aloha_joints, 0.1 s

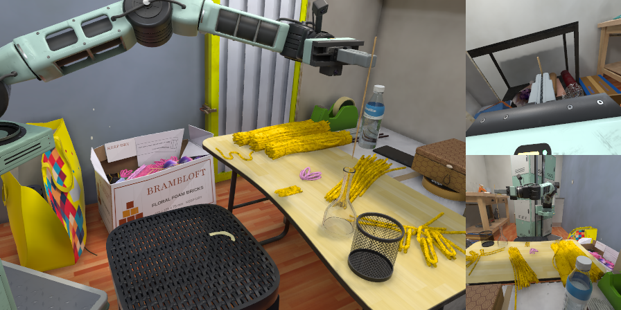R joints 45 65 -40 48 -60 65 -76, 397 -856 846, -76 -65 0, -65 76 0, 2. Torso joints 334. Camera -287 -819 956, 86 26 -43, 30 -95 3
[0.792, 1.127, -0.698, 0.832, -1.041, 1.143, -1.321, 0.02, 0.334]

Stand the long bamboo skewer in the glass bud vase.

[0.787, 1.146, -0.700, 0.848, -1.041, 1.138, -1.288, 0.00, 0.334]
